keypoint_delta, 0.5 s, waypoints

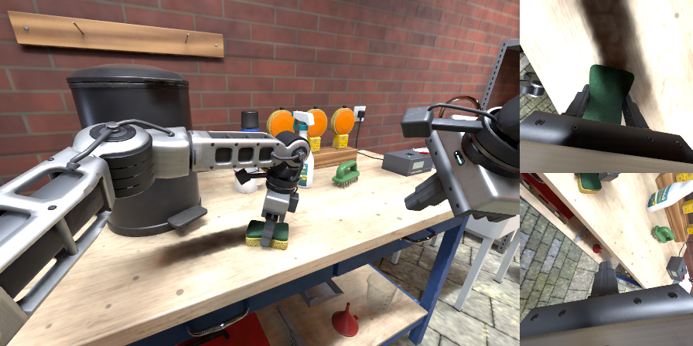R 235 152 289, -5 79 61, 12 -60 79, 0. L 17 306 428, -21 98 4, 16 0 99, 53. Camera 326, 0 34 94, 100 0 0

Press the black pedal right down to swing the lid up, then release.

L489411493487491512482498522
